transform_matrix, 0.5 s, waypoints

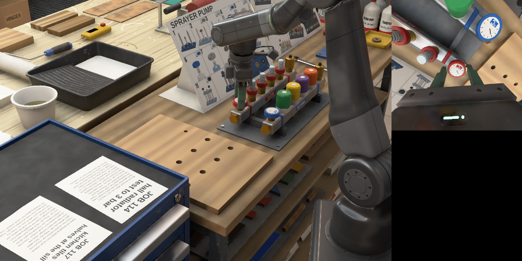R 412 -330 97, 0 0 -100, -30 95 0, 50. Base. Camera 230 1045 846, 19 -83 -53, -97 -22 0
matrix: -0.952 -0.305 -0.003 0.412 -0.305 0.952 -0.003 -0.330 0.003 -0.002 -1.000 0.097; gripper: 0.050
base: 0.000 0.000 0.000

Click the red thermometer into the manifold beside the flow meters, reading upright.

matrix: -0.953 -0.304 -0.002 0.412 -0.304 0.953 -0.005 -0.330 0.003 -0.004 -1.000 0.123; gripper: 0.057
base: 0.001 0.000 0.000
